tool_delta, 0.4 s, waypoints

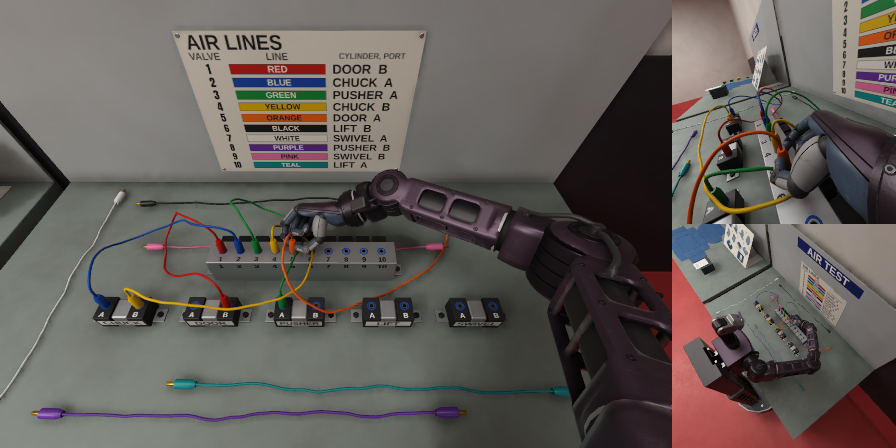R -82 455 328, -55 59 -59, -76 -6 65, 3, tips 14 27 91, 15 47 94, 6 38 53, -9 36 47, -19 35 42. Base. Head 0 50. Camera 533, 0 77 64, 100 0 0

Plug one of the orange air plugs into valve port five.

R500500498500500500514t499492500i498513497m499499509r501498507l501497507 B500500500 E501500
